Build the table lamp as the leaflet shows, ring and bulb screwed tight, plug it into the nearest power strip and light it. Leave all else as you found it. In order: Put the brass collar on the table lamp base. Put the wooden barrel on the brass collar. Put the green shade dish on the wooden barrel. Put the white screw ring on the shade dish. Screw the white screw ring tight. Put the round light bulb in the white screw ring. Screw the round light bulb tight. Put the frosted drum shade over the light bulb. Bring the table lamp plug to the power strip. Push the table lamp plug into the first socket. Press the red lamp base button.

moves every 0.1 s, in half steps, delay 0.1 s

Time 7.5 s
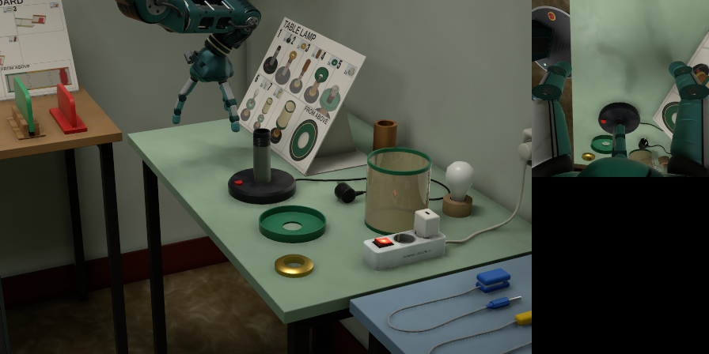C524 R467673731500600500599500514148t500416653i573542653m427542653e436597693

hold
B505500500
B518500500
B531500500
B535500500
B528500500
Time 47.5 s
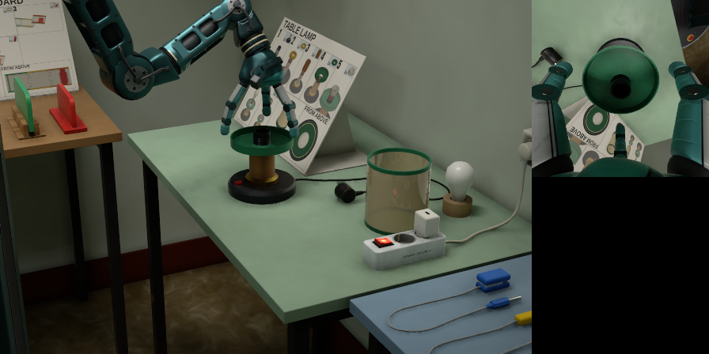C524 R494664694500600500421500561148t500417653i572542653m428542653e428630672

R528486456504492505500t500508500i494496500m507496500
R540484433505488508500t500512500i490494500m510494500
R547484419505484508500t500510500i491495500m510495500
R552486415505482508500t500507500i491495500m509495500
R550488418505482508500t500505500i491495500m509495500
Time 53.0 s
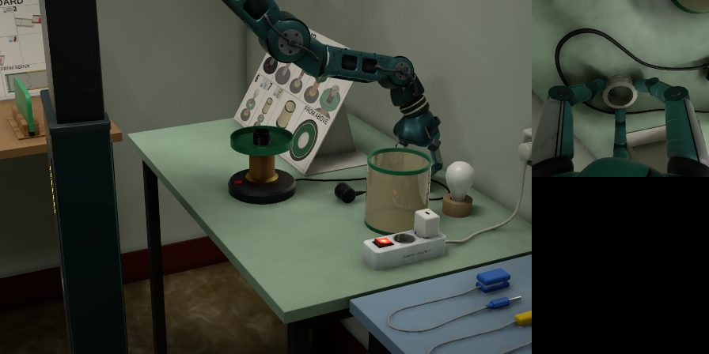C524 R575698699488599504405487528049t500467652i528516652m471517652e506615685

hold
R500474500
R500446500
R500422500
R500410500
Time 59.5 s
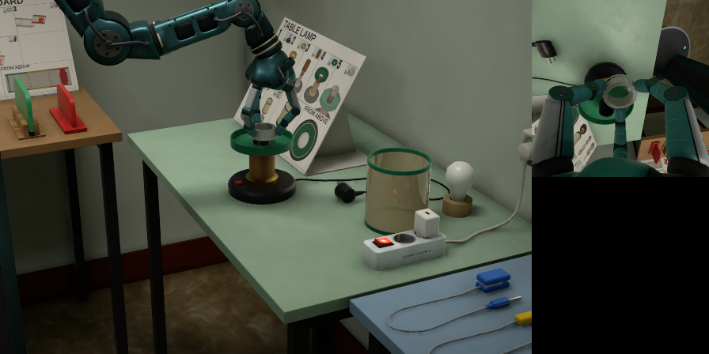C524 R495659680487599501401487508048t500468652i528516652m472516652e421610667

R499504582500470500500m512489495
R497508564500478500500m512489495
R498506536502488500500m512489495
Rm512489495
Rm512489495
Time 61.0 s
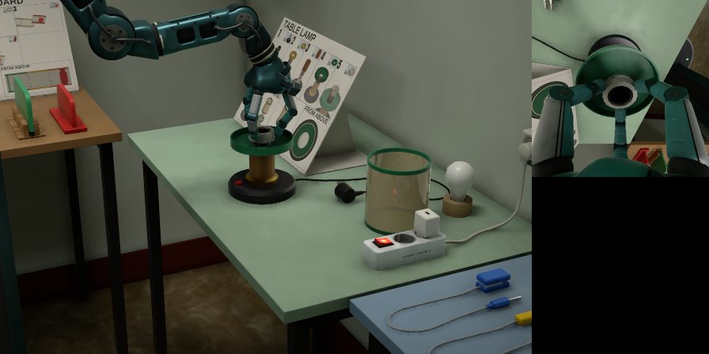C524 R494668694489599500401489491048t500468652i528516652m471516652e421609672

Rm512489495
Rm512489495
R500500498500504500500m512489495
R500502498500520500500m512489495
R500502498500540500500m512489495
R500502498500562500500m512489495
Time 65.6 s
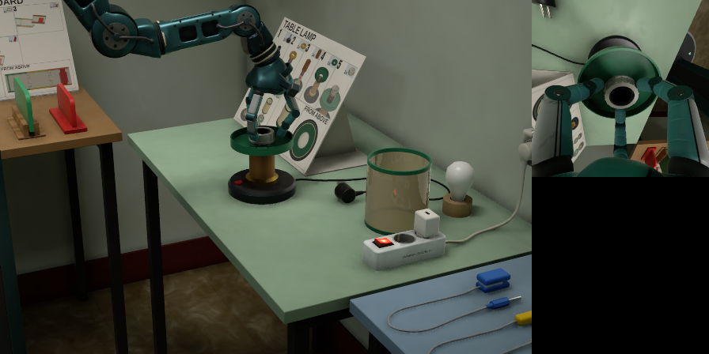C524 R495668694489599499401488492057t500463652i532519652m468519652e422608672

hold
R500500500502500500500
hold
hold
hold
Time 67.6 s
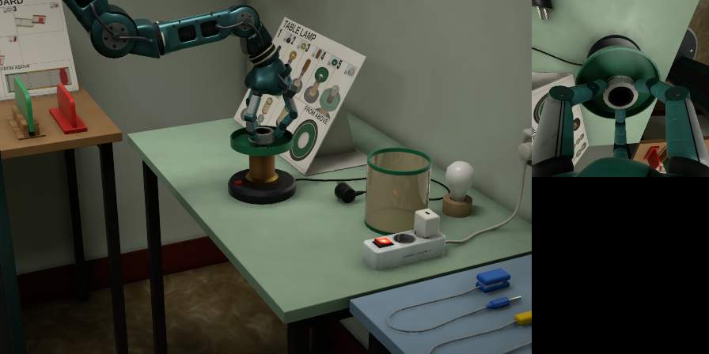C524 R495668694488599502402488514049t500468652i528516651m471517652e422608673

R498502498498594500500
R498502500498606500500
R498502500500612500500
R498502500500612500500
R500502500500612502500
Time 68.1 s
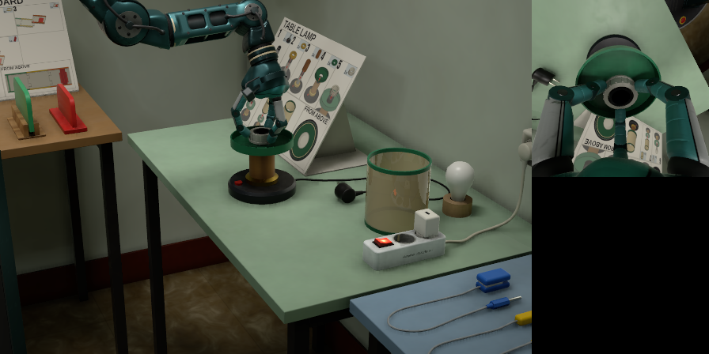C524 R494669694495599511458488590048t500468651i528516651m471517652e429602678

R500502500500612502500
R500502500500612500500
R500502502500612500500
R502502502500612502500
R502502500502612502500
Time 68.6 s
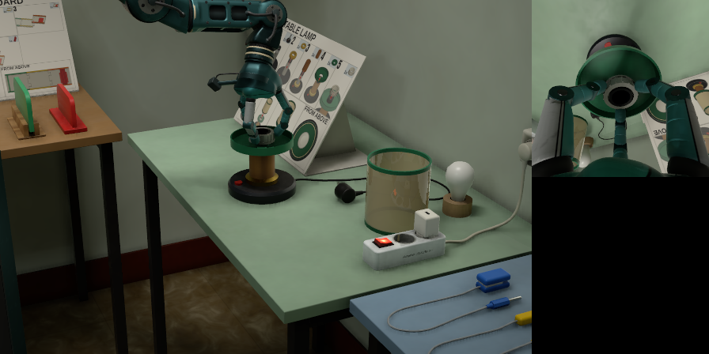C524 R494669694507599509558488580048t500468651i528516651m471517652e441590681

R502502500502612500500
R502500500502612500500
R502500500502612498500
R504502500502614498500
R504502500502614498500
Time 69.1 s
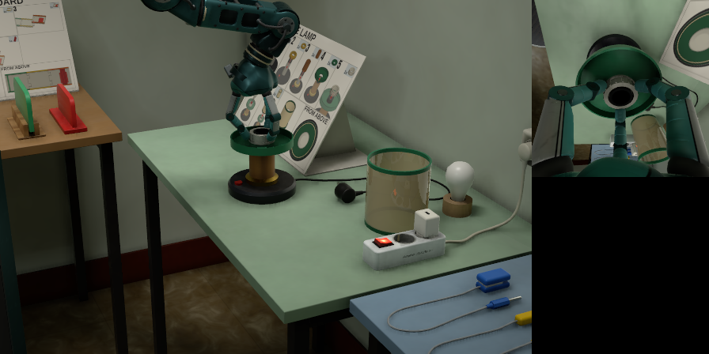C524 R494669694512599499599488499048t500468651i528516651m471517652e445587678

R504502500502614498500
R504502498502612498500
R504502498502614498500
R504502498502614498500
R504502496502614496500
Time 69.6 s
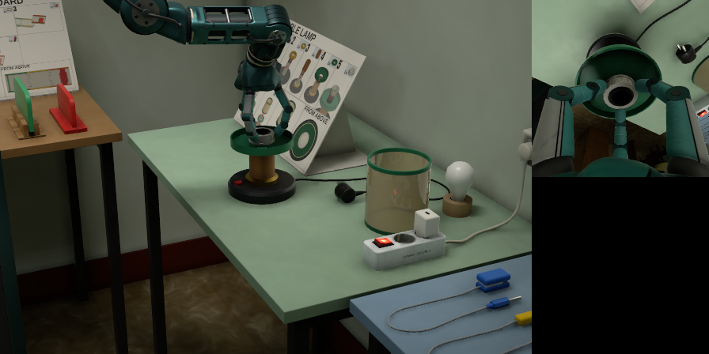C524 R494669695503599487538487408048t500468651i528516651m471517652e435599671

R502502496500614496500
R502502496500614496500
R502502496500612498500
R502502496500614498500
R500502496500600496500
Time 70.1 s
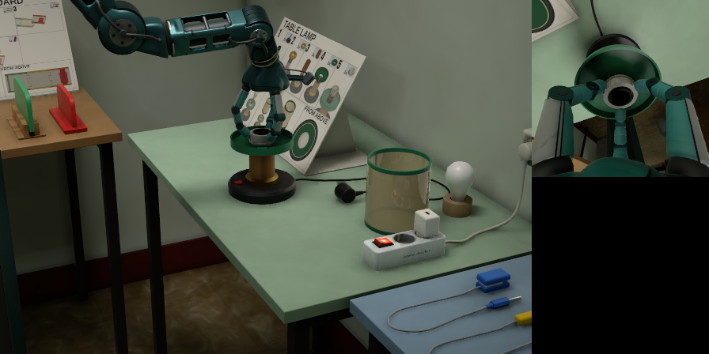C524 R495669695490599490437486423049t500468651i528516651m471517652e425607670

R500500496498574496500
R500500498498544498500
R500502498500518498500
hold
R500500498
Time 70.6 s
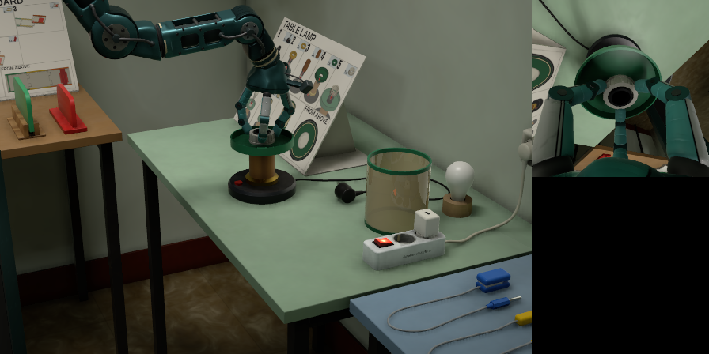C524 R495669694489599495413488452049t500468651i528516651m471517652e422609671

R500500498498500498500
hold
hold
Rt500504499i494497499m506497498
R500498498t500499500i499500500m501500500
Ri501500500m499500500
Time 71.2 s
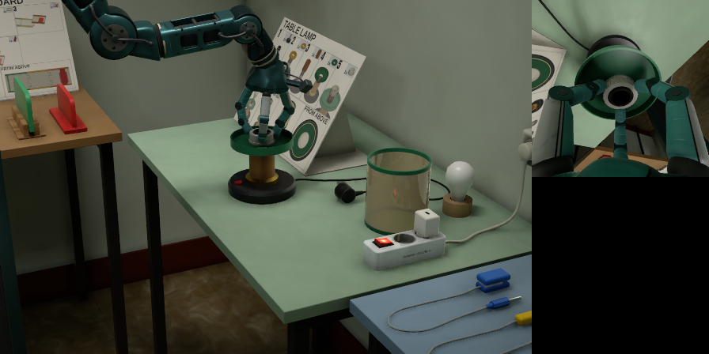C524 R495669694490599494413488452050t500467652i529517652m471517652e422609671

R500498498500496500500t500498500i501501500m499501500
R500498500500478500500t500498500i502501500m499501500
R500498500500456500500m499501500
R500498500500432500500t500499500
R500498500500414500500
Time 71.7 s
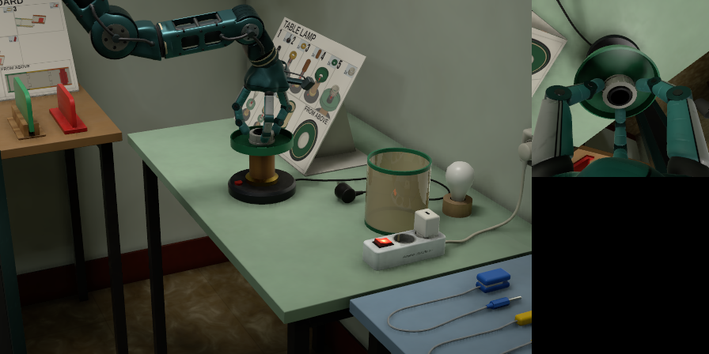C524 R494669694492599490433487427055t500464652i531518652m469518652e423608670

R500498500500400500500
R498500500500392502500
R500500500500388500500
R500500500500388500500
R500500500500388502500
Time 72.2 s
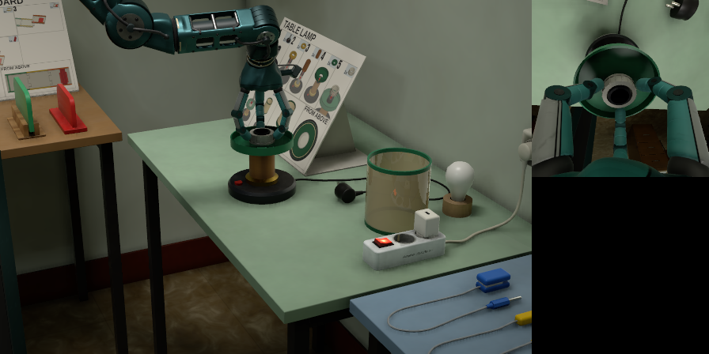C524 R494669694504599487526487404056t500464652i531518652m469518652e433601670

R500498500500388502500
R500498498500388500500
R500500498500388500500
R500500500500388502500
R500498500500388502500
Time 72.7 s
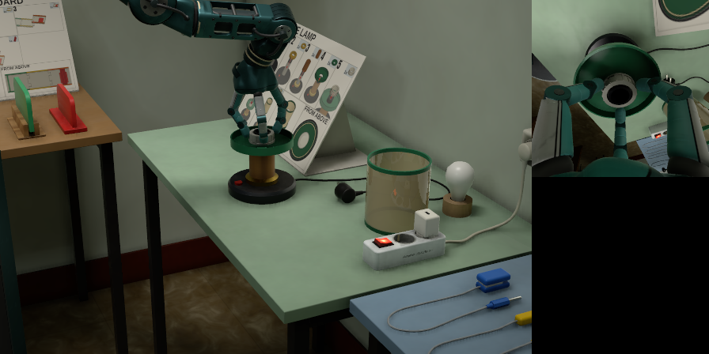C524 R494669694513599496594487467056t500464652i531518652m469518652e441593674

R500498500500388500500
R500498498498388500500
R498500500498388500500
R500500500500388500500
R500500500500388500500
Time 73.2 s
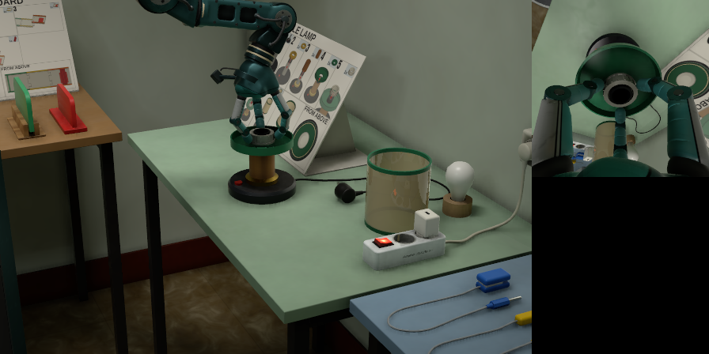C524 R495669694509599510566487574056t500464652i531518652m468518652e442590680

R500500500498388500500m499500500
R500500500498388500500
R502500500500390500500
R500502500500390500500t500499500i501500500
R500502500500388500500
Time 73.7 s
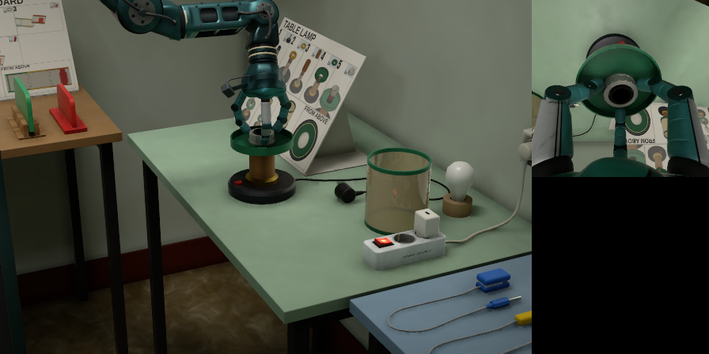C524 R495669694495599512468487594056t500464652i531518652m468519652e431601679

R500500500500388500500
R500500500500388498500
R500500502500388498500t500499500i501501500m499501500
R500500500500392500500
R500500500500414500500t500499501i501501501
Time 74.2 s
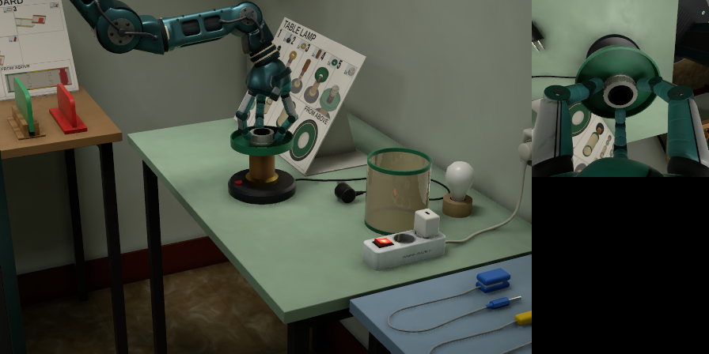C524 R495668694487599502403487518059t500462652i532519652m467519652e423607674

R500500500500442500500
R500500498500470500500
R500500498
hold
hold
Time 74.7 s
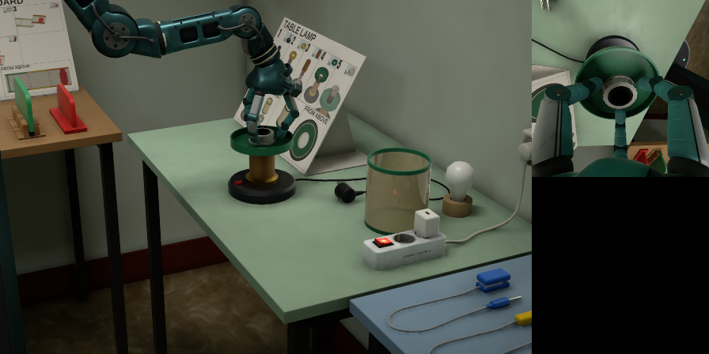C524 R495668694487599498401487491060t500462653i533519653m467519652e422608673

R500502500t500506500i495497500m504498501
Rm509495501
R500502502t500506500i495497500m505497500
R500502502500504500500t500506500i495497500m501500500
R500502500502520500500t500503499i497498499m505497498
R500502500504542500500t500507498i491495497m511494497
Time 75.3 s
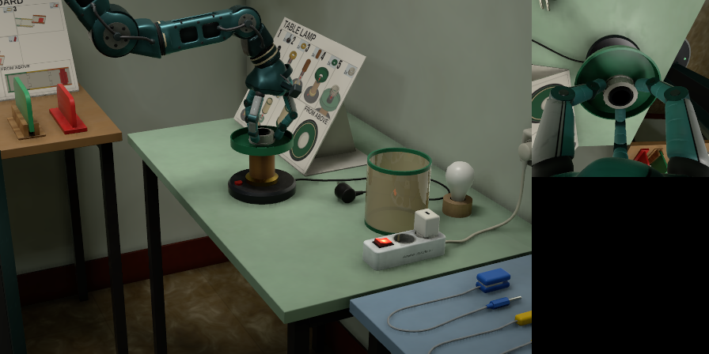C524 R495669694487599499401487494051t500468653i529517653m470517653e422608673

R498502498502568500500t500510496i486492494m516491494
R498502498500588502500t500512496i485491494m517490494
R498502500500602502500
R498500500500608500500
R498500500500612500500m516491494
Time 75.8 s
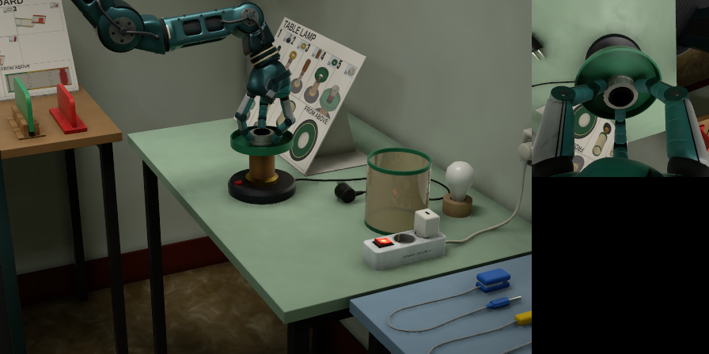C524 R495669694490599510424486564048t500468652i528516652m472516653e426605677

R498500502500612502500
R498500502500612502500
R500500502500612502500
R500500502500612502500
R500500502502612502500
